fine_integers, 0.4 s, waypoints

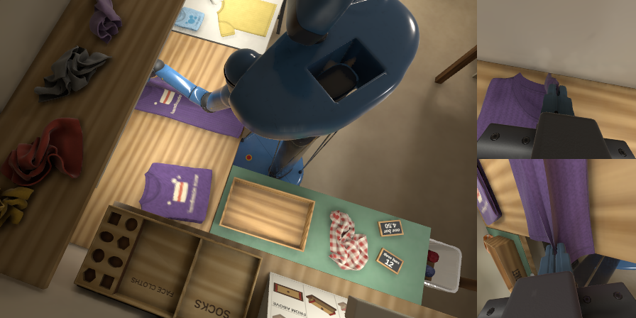R 221 111 81, -37 59 -72, 44 -57 -69, 5. L 666 509 117, 55 44 -71, 62 -78 0, 4. Base. Camera -325 513 1398, 22 -15 -96, -56 -83 0
22110,11062,8076,-22661,-7435,2402,489,66605,50925,11664,-25388,-8848,-10526,382,0,0,0

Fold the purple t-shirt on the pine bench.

20557,12551,10162,-21121,-6823,3023,213,64368,53230,14833,-25490,-8773,-10555,325,-2,6,-10
